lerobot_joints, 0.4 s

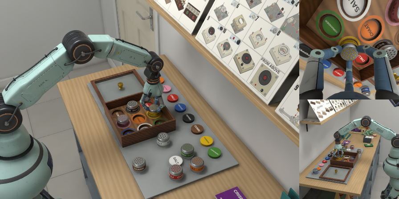R joints -4 50 71 1 56 -107, 618 44 934, -1 1 -100, -35 94 2, 43, tips 0 -29 146, 26 15 146, -25 15 146. Torso joints 318. Base. Camera 123 -1206 2052, 28 73 -62, 92 -39 -5
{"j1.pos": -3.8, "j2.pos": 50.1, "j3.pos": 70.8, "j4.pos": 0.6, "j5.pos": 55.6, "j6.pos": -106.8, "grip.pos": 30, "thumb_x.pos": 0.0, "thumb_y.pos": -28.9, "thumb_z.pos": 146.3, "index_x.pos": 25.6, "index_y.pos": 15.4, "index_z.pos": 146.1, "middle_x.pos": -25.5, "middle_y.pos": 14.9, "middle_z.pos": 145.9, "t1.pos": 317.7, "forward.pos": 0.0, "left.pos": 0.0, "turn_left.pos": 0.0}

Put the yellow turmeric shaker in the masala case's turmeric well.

{"j1.pos": -3.8, "j2.pos": 50.6, "j3.pos": 70.8, "j4.pos": 0.6, "j5.pos": 55.0, "j6.pos": -106.8, "grip.pos": 20, "thumb_x.pos": 0.0, "thumb_y.pos": -24.9, "thumb_z.pos": 145.2, "index_x.pos": 20.7, "index_y.pos": 12.4, "index_z.pos": 145.1, "middle_x.pos": -20.4, "middle_y.pos": 12.0, "middle_z.pos": 144.9, "t1.pos": 317.8, "forward.pos": 0.0, "left.pos": -0.3, "turn_left.pos": 0.0}
